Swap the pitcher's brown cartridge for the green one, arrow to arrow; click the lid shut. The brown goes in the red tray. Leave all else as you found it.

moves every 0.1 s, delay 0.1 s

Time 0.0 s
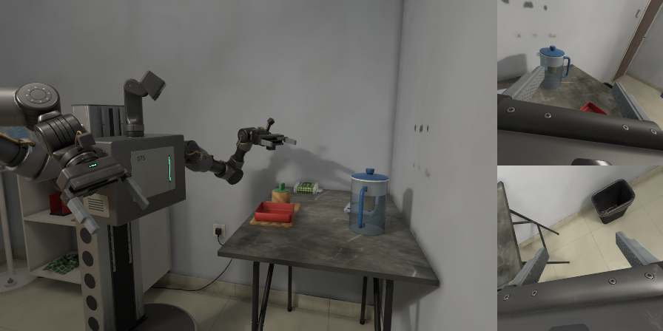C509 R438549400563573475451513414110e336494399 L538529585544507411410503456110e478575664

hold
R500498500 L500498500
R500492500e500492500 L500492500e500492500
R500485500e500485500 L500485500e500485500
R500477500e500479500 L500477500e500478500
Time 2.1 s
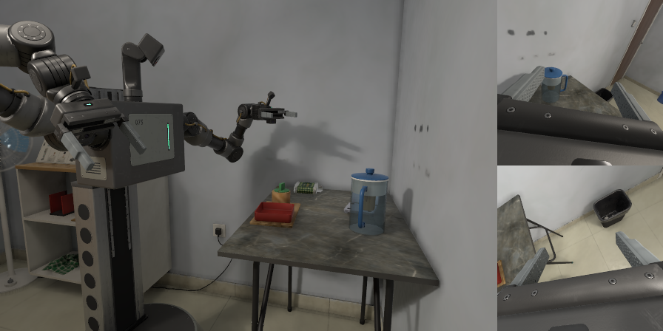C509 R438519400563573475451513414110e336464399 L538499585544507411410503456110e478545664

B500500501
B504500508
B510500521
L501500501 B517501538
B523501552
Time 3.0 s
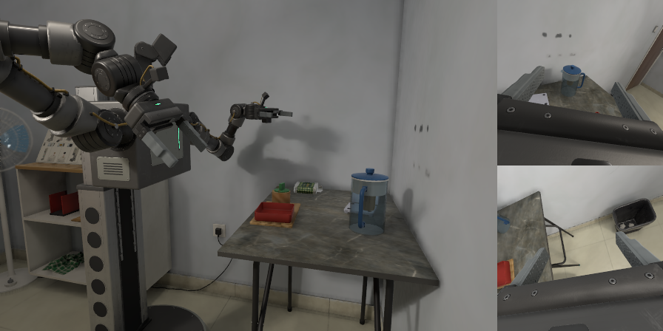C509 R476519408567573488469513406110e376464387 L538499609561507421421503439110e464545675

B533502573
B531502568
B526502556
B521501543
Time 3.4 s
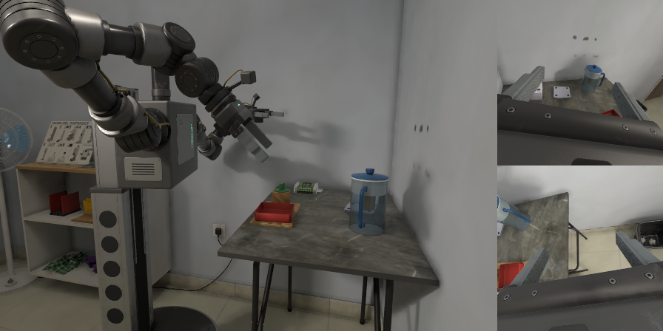C509 R515519425568573502489513401110e421464383 L534499634576507435435503424110e447545683

B514501529
R497499499 L499498499 B506500513
R497500498 L500498498
hold
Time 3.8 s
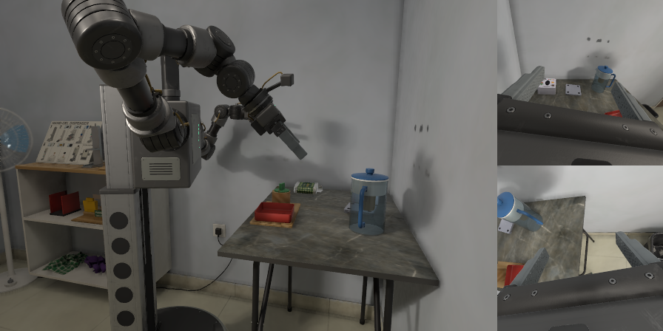C509 R531519435567573508498513401110e441464385 L530499645581507442442503419110e439545686

hold
R501500500
hold
hold
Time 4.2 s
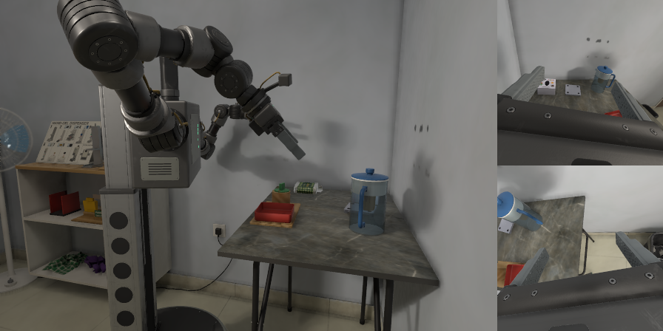C509 R530519434568573508498513401110e440464384 L530499644581507442442503419110e439545686

hold
hold
hold
hold
R500500499
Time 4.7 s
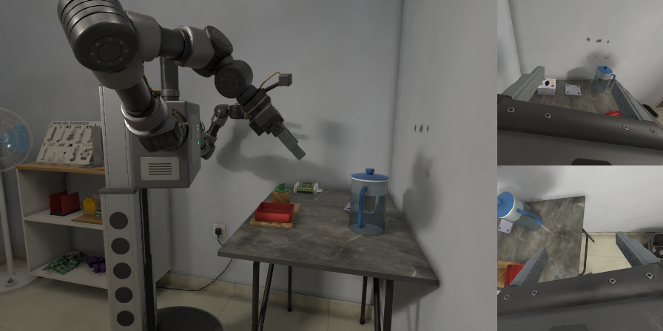C509 R530519434568573508498513401110e440464384 L530499644581507442442503419110e439545686

R501501498501501500500
R502503496503502499500
R504505493505502499500e497515493
R506507491507503498500e496520491
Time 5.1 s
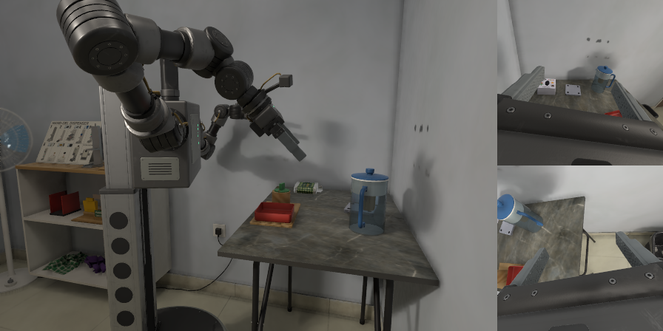C509 R530519433568572509496516401110e440466383 L530499644581507442442503419110e439545686

R507509490508504498500e497524489
R509512490509504498500e499530488
R511515491510504498500e502534489
R514518494511503498500e504539488
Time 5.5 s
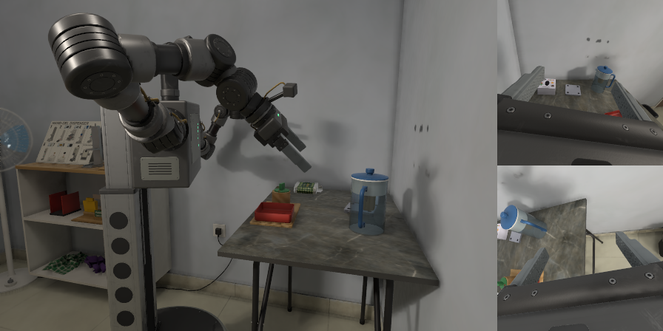C509 R533524429571569514492528404110e439476379 L530499644581507442442503419110e439545686

R516522498511502499500e510542489
R519526502511502499500e515544491
R522529508511501500500e522545494
R524530516510500500500e527545496
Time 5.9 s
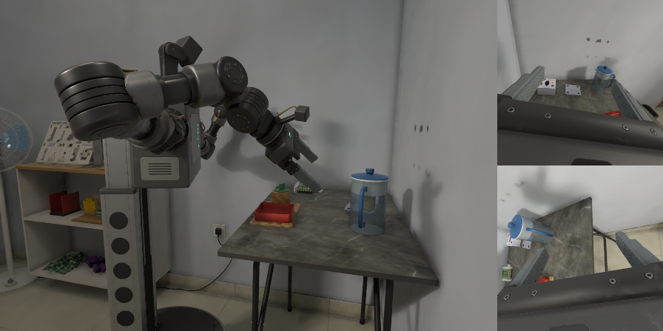C509 R540533429572565522490543410110e442493374 L530499644581507442442503419110e439545686

R527532524510498501500e534546500
R528532532508496501500e541544505
R529531540506494501500e544535509
R529528547503492501500e550527514
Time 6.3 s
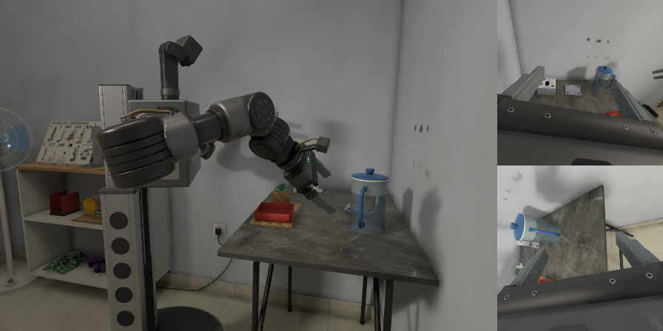C509 R553548442570562535494555417110e461515376 L530499644581507442442503419110e439545685

R528526551500491501500e553520518
R526523554498491500500e554514522
R523520555495490500500e554506525
R520518554493489499500e553497529
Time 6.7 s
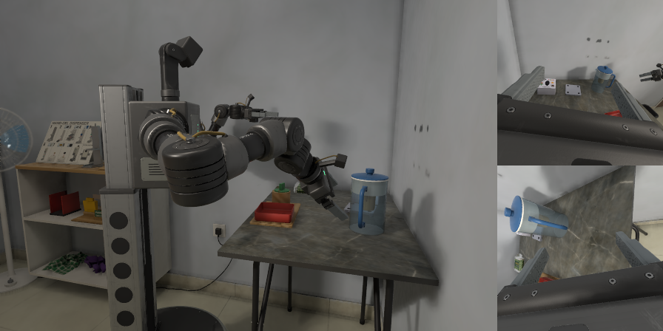C509 R563557460565563542503554416110e478521382 L530499644581507442442503419110e439545686

R518515551490489498500e551491531
R516513546488490497500e548485534
R515510539487491496500e542480532
R514508531486492496500e537477531
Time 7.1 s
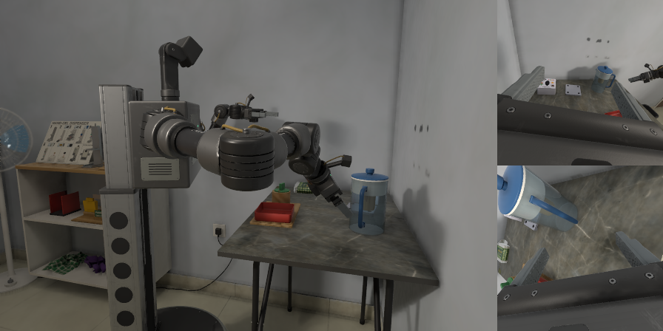C509 R572564483560569541519538409110e503516398 L530499644581507442442503419110e439545686

R513505525485492495500e533475530
R512504520486493495500e528474529
R512501515486494494500e521475527
R511501510487495495500e518476525
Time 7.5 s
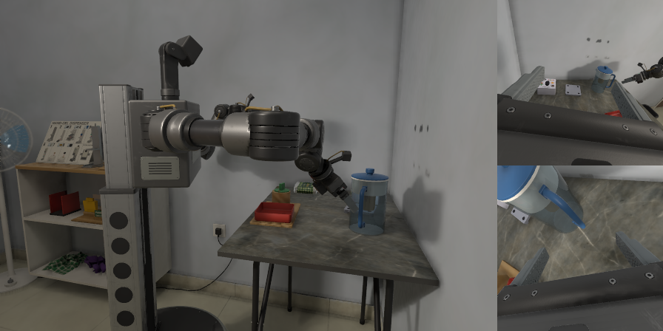C509 R576566491561572534529520407110e513508407 L530499644581507442442503419110e439545685

R511499506489496495500e513477521
R509498503491497496500e509483516
R507498501493498496500e506487512
R504498500496499497500e504491508
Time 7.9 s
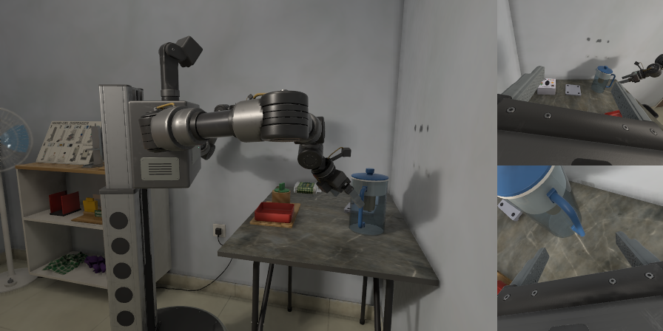C509 R581565493564572527536503407110e519500416 L530499644581507442442503419110e439545686

R502499500498500499500
hold
R500500500
hold
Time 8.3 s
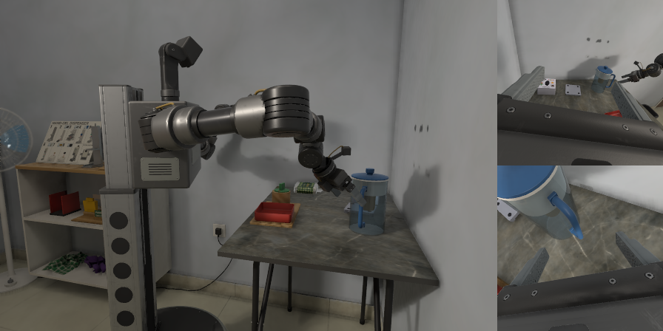C509 R582565493565572525536500407110e520497418 L530499644581507442442503419110e439545686

hold
L509505491501500501460
L520511481501500502500
L530516472502501504500
L536520466502501505500
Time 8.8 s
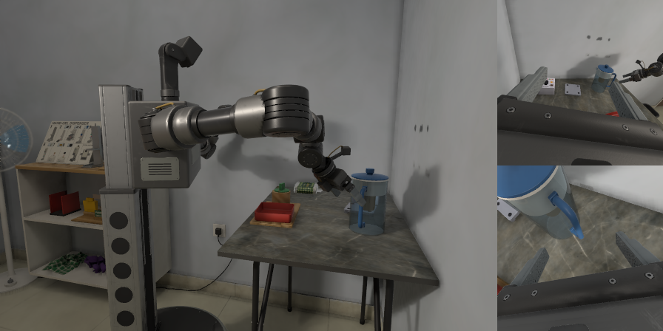C509 R582565493565572525536500407110e520497418 L537502638581511442441502419088e442542687

L539522464502501505500
L539522464502500504500e531484500
L538521465502500504500e542496493
L539521463502500505500e554506485
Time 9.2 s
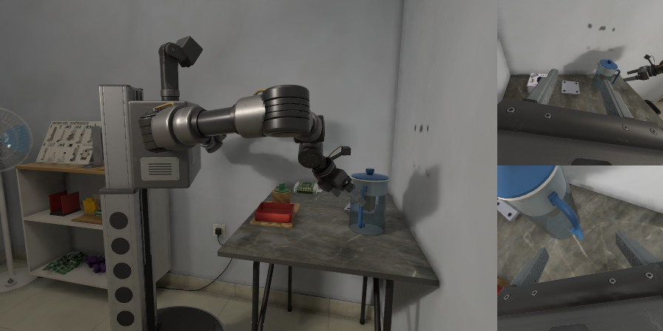C509 R582565493565572525536500407110e520497418 L553511623579518442441501420070e454536687

L538521462502500505500
L537520459503500505500
L535518457504500506500
L533516456504499506500
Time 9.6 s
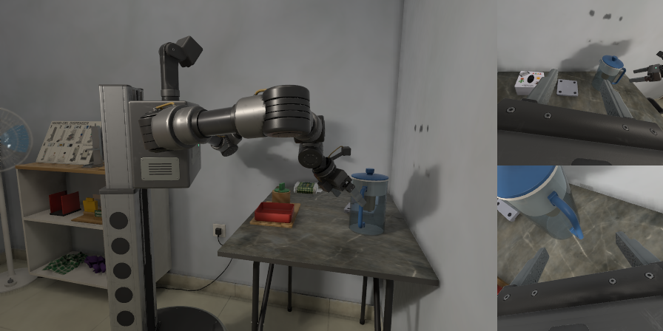C509 R582565493565572525536500407110e520497418 L566519609578525442440500420070e471539680

L531515454504498507500
L529514453504498507500
L528512452504498507500
L526511451505497508500
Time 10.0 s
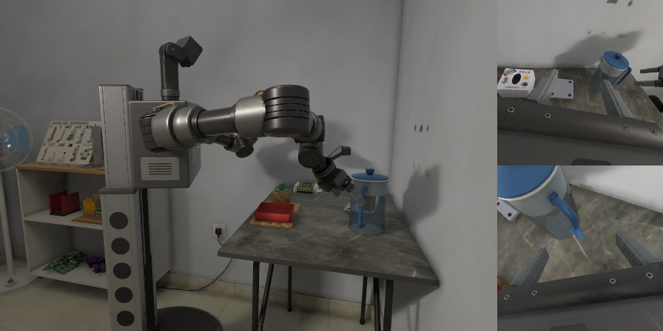C509 R582565493565572525536500407110e520497418 L579525591576535445442498419070e493539666

L524510449505497508500
L522508448505497508500e540475459
L520507447505496509500e537465460
L519505448506495509500e535461456
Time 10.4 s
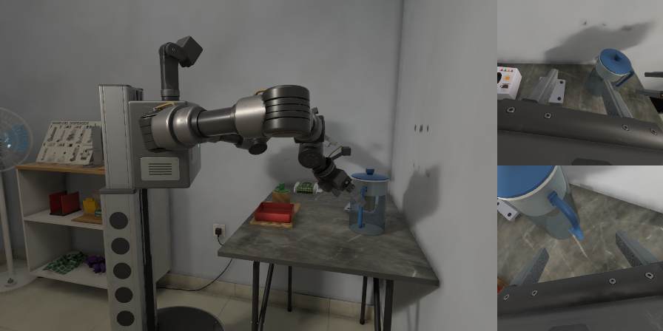C509 R582565493565572525536500407110e520497418 L589529570573547451445497416070e511533649

L517504447506495508500e531460452
L516504447506496508500e527462447
L516504448506496509500e524464443
L516505447506496509500e520462437
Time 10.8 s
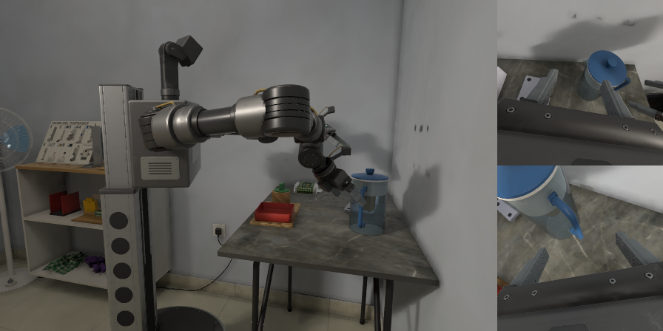C509 R582565493565572525536500407110e520497418 L596531549570559459451498413070e523517630

L516503446505495508500e513463434
L515502449505495508500e508469429
L513502455505496507500e502474433
L510502464504497506500
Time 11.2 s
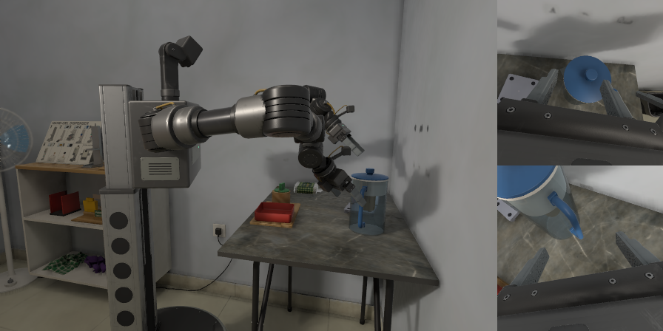C509 R582565493565572525536500407110e520497418 L602533527564570468456499410070e529503603

L505501479502498503500
hold
hold
hold
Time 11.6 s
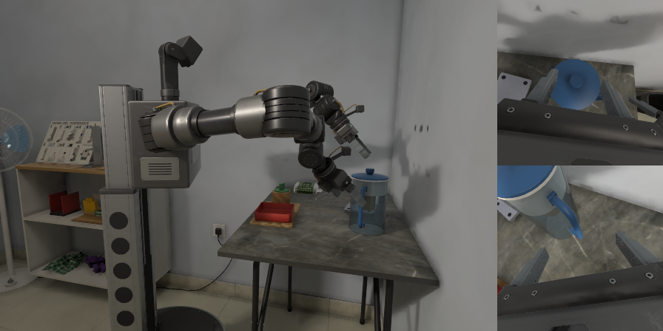C509 R582565493565572525536500407110e520497418 L604533520562573472459500409070e528498588

R508507505500500500460 L502510499500500500480
R516514509500500500460 L504520498
R519518511500500500460 L506526498
R518517509500500500460 L507524500
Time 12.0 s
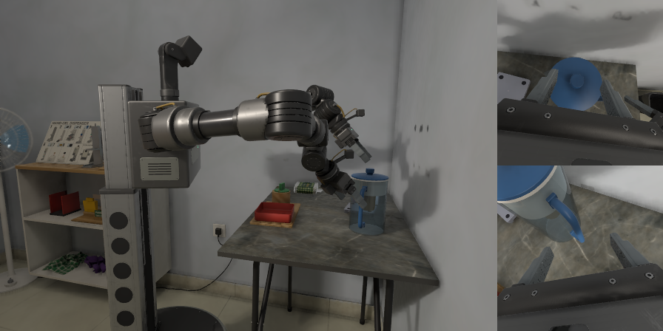C509 R587569496565572525536500407079e522500422 L606540520562574472459500409070e528502588

R516516507500500500463 L505519499
R514515506 L503515498
R514515506 L503513498
R513515505 L503511499
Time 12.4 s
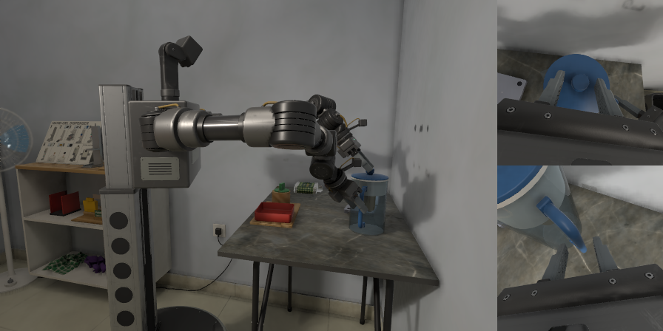C509 R592575498564572525536500407042e524504425 L607546519562573472459500409050e529505587

R508510503 L502507500
hold
R500499500500500499500
R500499500500500499460 L500500500500500500460
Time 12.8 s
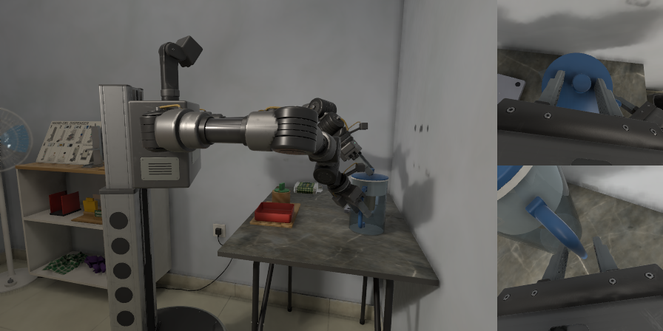C509 R595578500565572525536500407042e526507428 L608548519562573472458500409050e529507587

R500500500500500500460 L500500500500500500460
R500500500500500500460 L500500500500500500460
L500500500500500500464
R500500500500500500474
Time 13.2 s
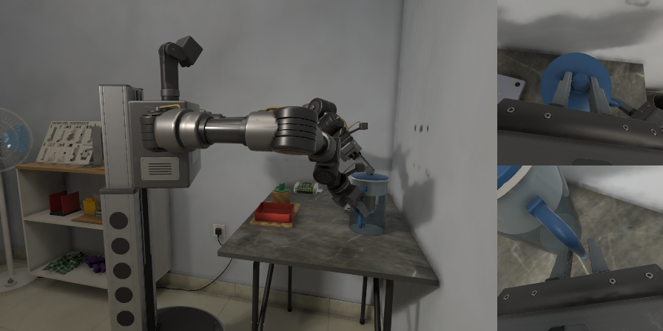C509 R595578499565572525536500407019e526507428 L608548519562573472458500409027e529507587

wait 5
R500501500 L500498501
R500502500499500501500 L500496501
L500493501
L500490500
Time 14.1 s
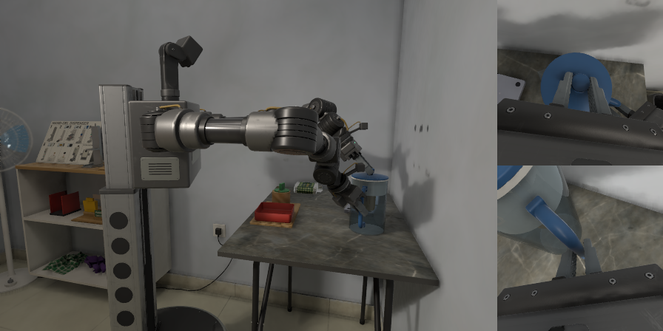C509 R595578500565572525536500407013e526507428 L608547519562573472459500409026e529506587

L499492499
L500492499
R499501500 L500490500
R499500500500500500500 L500489500
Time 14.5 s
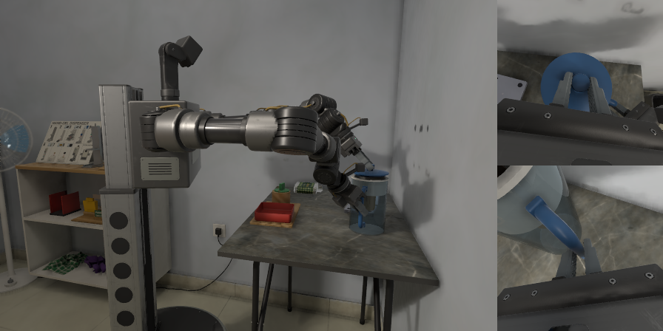C509 R595578500565572525536500407013e526507428 L608544519562573472459500409026e528504586

L499488499
L499489499
L500493500
hold
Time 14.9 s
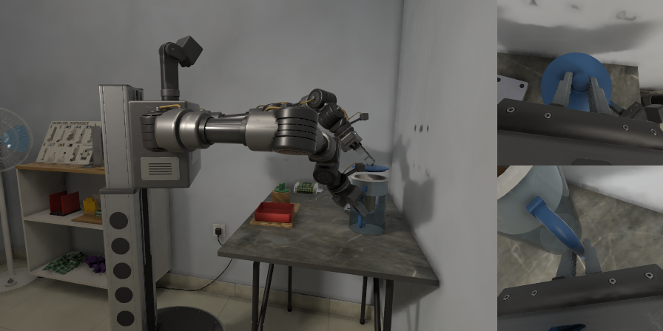C509 R595578500565572525536500407013e526507428 L608540519562573472458500409026e528501586

hold
hold
R500500500500500500540
hold
hold
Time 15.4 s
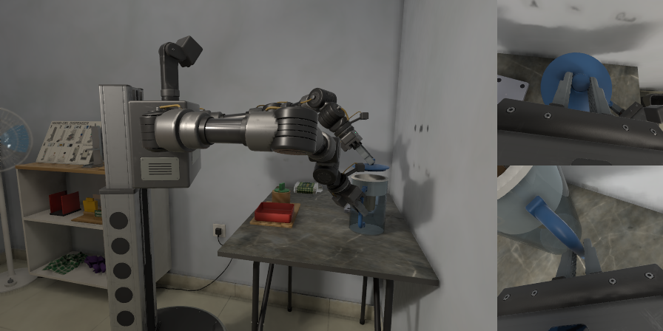C509 R595579500565572525536500407017e526507428 L608539519562573472458500409026e528501585

R500499500
hold
hold
R498494499500500501500 L500499507
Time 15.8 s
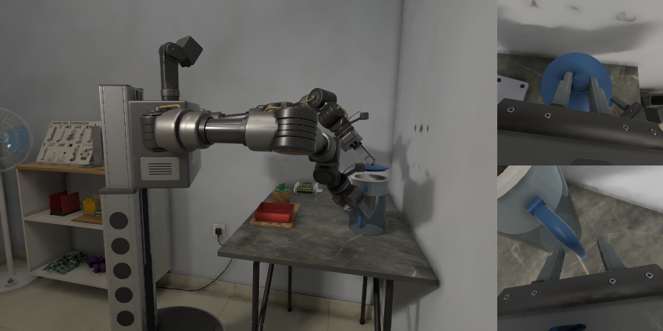C509 R595578499565572525536500407053e526507428 L608539519562573472458500409026e528501585

R495484498499500502500 L503498520
R491472497499499503500 L505498536
R488462498498499504500 L507497548
R490455499498496504500e495463499 L508497554
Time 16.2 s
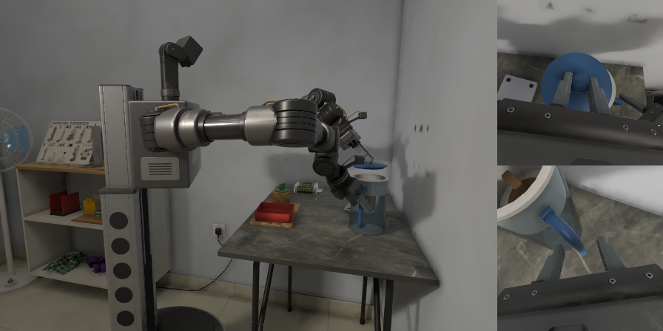C509 R592569498562575524537500407053e525500426 L610539531562573472459500409026e529502596

R494452501498491504500e493465497 L508496556
R499454504498486504500e493470498 L508497556
R503459508498483504500 L508497554
R509467515498481503475 L508498550
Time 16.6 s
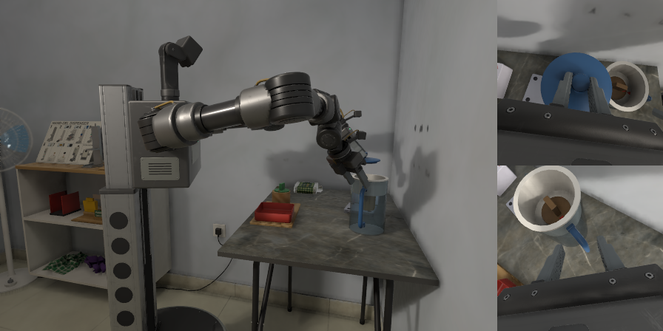C509 R591550500553578532552500415053e522487426 L614537554562573472458500409026e528502614

R515479523498481502500 L507498543
R522489531499481501500 L505499530
R528498536499481501500 L502499514
R528503535499483501500
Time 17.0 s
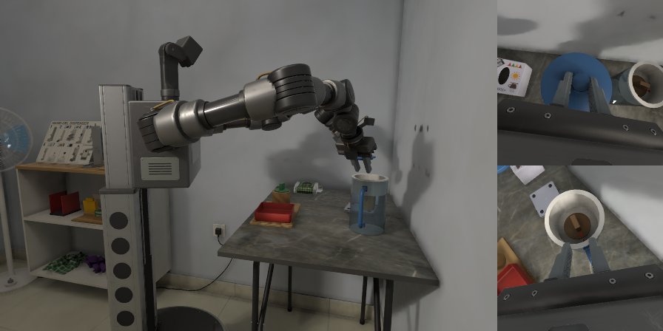C509 R598544510542580542571500430028e525485433 L616537567562573472458500409026e526502621

R524504531500486500500
R517503521500490500500
R508501509
hold
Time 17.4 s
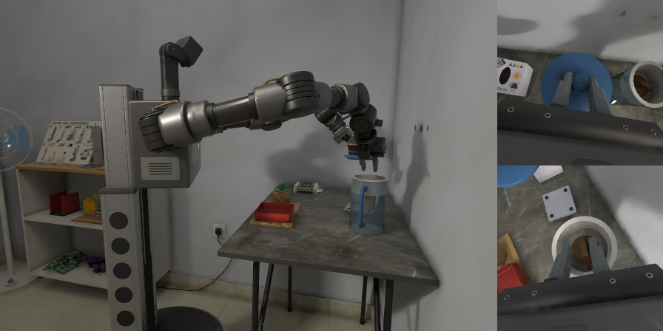C509 R607546521533581548583500444028e530486452 L616537567562573472458500409026e526502622

R499499499 L500499499
hold
hold
R501515501500499500497
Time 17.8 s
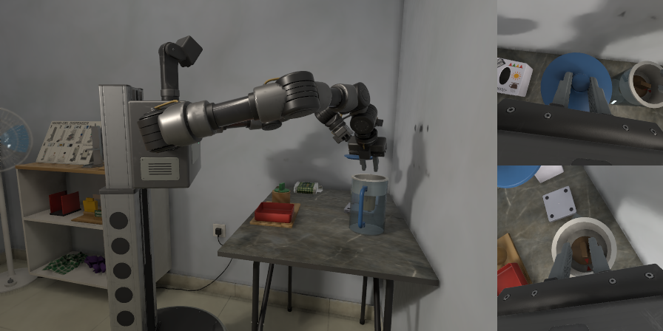C509 R607545520533581549583500444028e531486453 L616537567562573472458500409026e526502621

R501528501500498500500
R500534501
R500529500
R499523500
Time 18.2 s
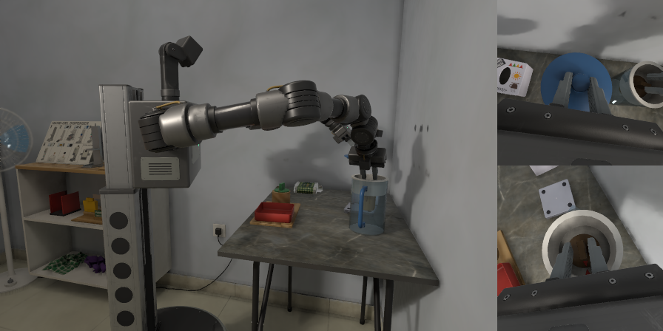C509 R607556521532581549584500445025e532492453 L616537567562573472458500409026e526502621

R500516500
R500508500
hold
hold
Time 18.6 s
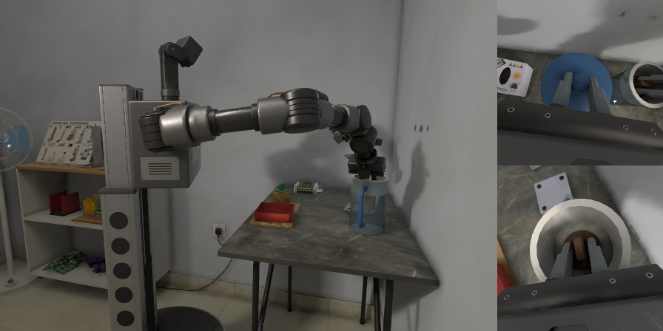C509 R607562521532581549584500445025e533496452 L616537567562573472458500409026e526502621

R499500500500500500475
hold
hold
hold
hold
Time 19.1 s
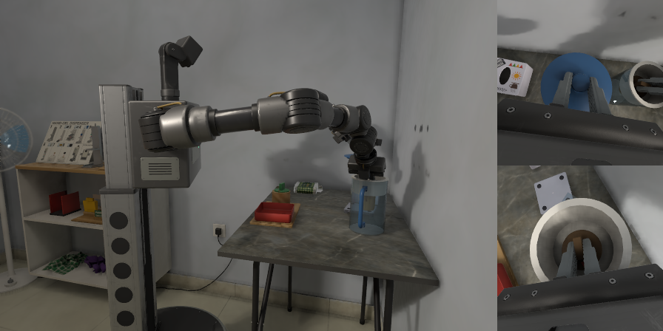C509 R607562521532581549584500445012e532496452 L616537567562573472458500409026e526502621

hold
R500489500
R500478500
R500466500
R499460500
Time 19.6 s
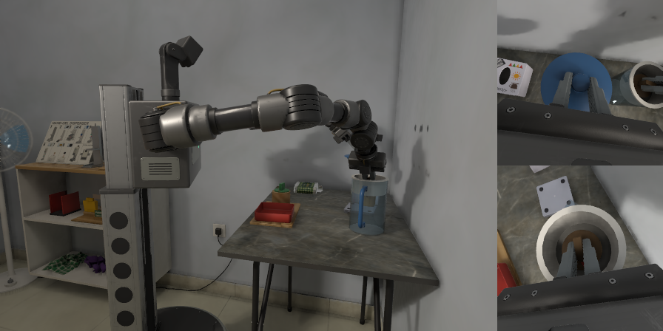C509 R607555521532581549584500445011e532492452 L616537567562573472458500409026e526502621

R500453500
R498450501
R492451504
R482455507
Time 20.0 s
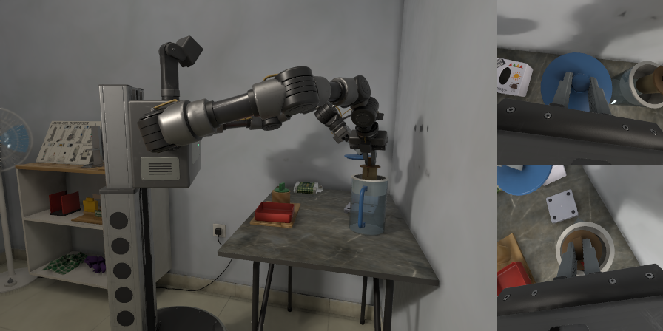C509 R606535521532581549584500445011e529480454 L616537567562573472458500409026e526502621

R468470512
R456485517500501500500
R450497520e493493480
R449501520500501500500e494494485
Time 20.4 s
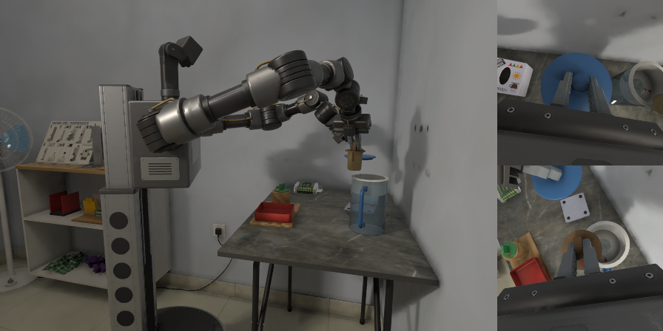C509 R592527527533581548583500444011e526475450 L616537567562573472458500409026e526502621

R449503521e495495490
R448503522e497495496
R448504521500501501500e498495501
R448505521e499494505
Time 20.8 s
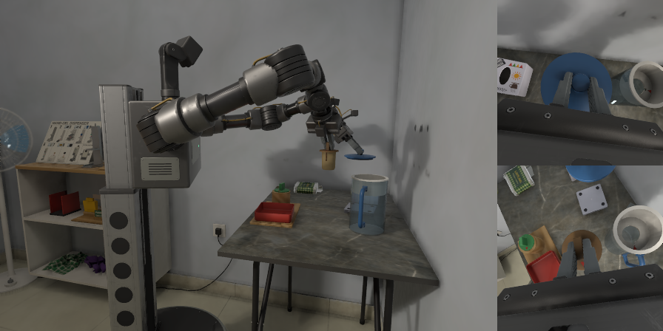C509 R572528536534581548582499443011e524472445 L616537567562573472458500409026e526502621

R450510521e501497510
R451514520500501500500e502497515
R453522519e504501519
R458527517e506504522
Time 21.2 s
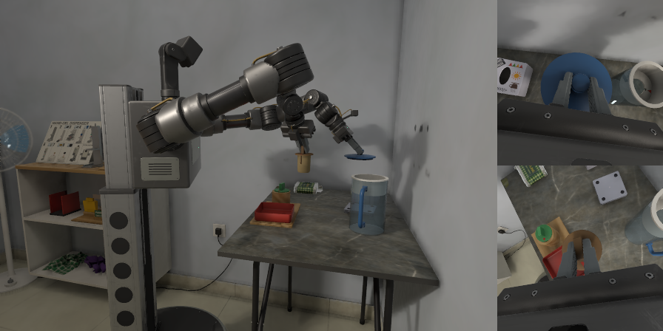C509 R551533544535581548581499442011e525471449 L616537567562573472458500409026e526502621

R462537515500500501500e509512524
R469542513e511518525
R474547511e512526525
R476548509e511528526
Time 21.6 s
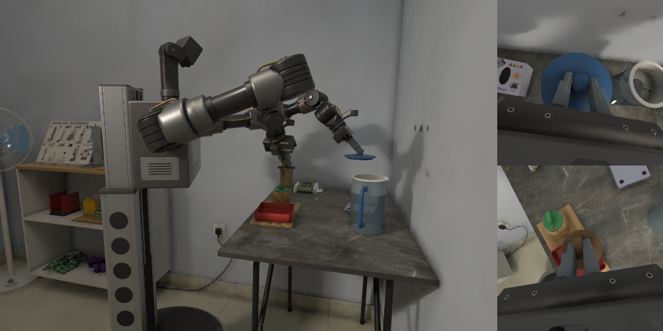C509 R536551551534581548581500441011e529478462 L616537567562573472458500409026e526502621

R480543507
R485531505
R491518503
hold
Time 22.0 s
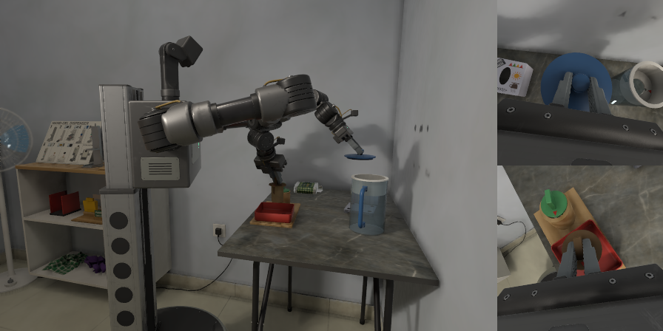C509 R529565553534581548581500442011e532486468 L616537567562573472458500409026e526502621

hold
hold
hold
R500517500
R500533500
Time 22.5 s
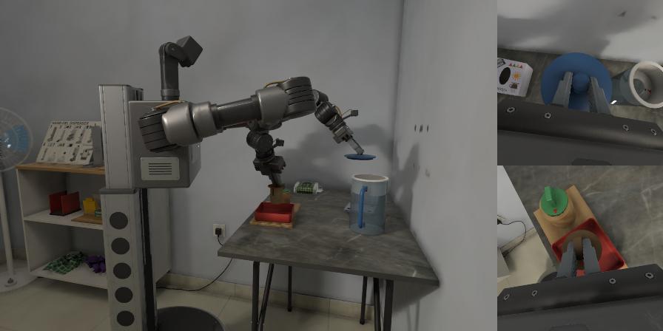C509 R529565553534581548581500442011e532487469 L616537567562573472458500409026e526502621

R500533499
R500520499500501500517
R499509500
hold
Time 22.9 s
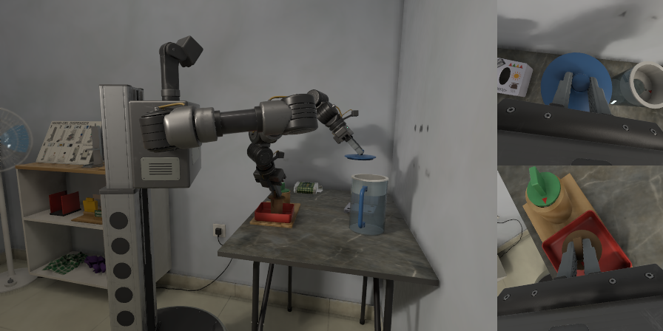C509 R529577553534581547581500441013e534498470 L616537567562573472458500409026e526502621

R499500500
hold
hold
R500487500
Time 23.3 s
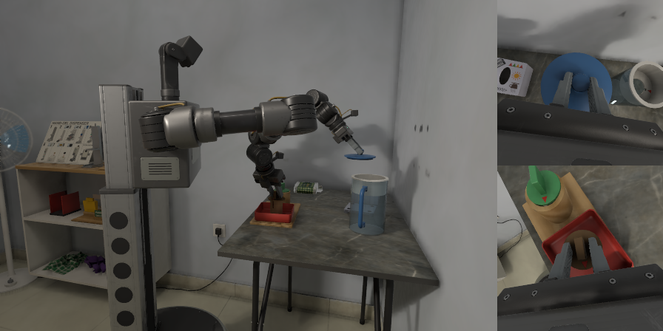C509 R529577553535581547581500441028e534499470 L616537567562573472458500409026e526502621

R500474502500500500504
R503467514e495469508
R507470528e494473519
R510478540e494483530
